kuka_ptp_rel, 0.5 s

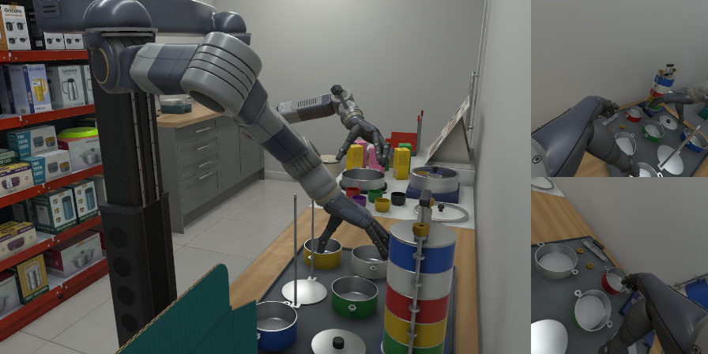R joints 21 86 -127 94 34 -42 90, 493 -41 155, -1 0 -100, 94 33 -1, 96, tips 15 -19 119, 21 112 121, 4 112 122, -13 113 118, -28 108 100. L joints 89 45 -77 95 95 -70 -7, 445 252 287, -9 -70 -71, -97 21 -9, 96, tips 15 12 123, 21 -106 124, 4 -106 125, -13 -107 122, -28 -104 102. Torso joints 782. Base. Camera 660 -882 575, -38 88 -29, 92 39 -2

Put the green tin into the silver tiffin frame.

R: PTP_REL {A1 -3.61, A2 -4.96, A3 -2.37, A4 -12.11, A5 11.59, A6 15.99, A7 -27.64}
L: PTP_REL {A1 0.03, A2 0.12, A3 0.09, A4 0.16, A5 0.08, A6 -0.08, A7 0.17}
SET_torso({t1 -1.3})
